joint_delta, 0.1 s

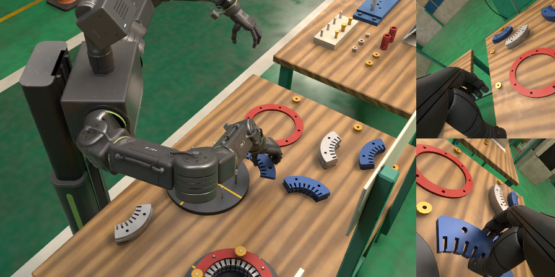R joints 112 37 -123 115 65 -41 59, 503 -68 110, -1 -1 -100, 83 55 -2, 39, tips 14 14 105, 17 65 105, 3 65 105, -11 63 102, -23 60 92. L joints 138 88 -122 118 91 -68 14, 453 359 238, 0 0 -100, -95 30 0, 58, tips 12 -4 105, 18 -75 105, 3 -75 105, -11 -75 102, -23 -76 91. Torso joints 713. Base. Camera 367 -995 1172, -2 69 -72, 100 2 -1

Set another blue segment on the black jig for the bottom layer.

R487474544665365266864485t501527492i500484497m501490498r500496499l500500500 L500501500500500500500500t500500500i500499500m500500500r500499500l500499500 B500500500
